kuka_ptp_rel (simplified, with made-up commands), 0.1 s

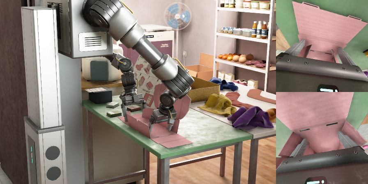R joints 41 20 -78 79 -49 -23 35, 437 -41 24, 2 44 -90, -100 1 -2, 101. L joints 48 37 -90 81 -43 -7 30, 442 203 18, 0 -41 -91, 100 -1 0, 110. Torso joints 889. Base. Camera -597 -1702 707, 47 85 -24, 88 -48 0

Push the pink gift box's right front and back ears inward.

R: PTP_REL {A1 -0.08, A2 0.52, A3 0.08, A4 0.37, A5 -0.01, A6 0.11, A7 -0.11}
R: GRIP(91.5)
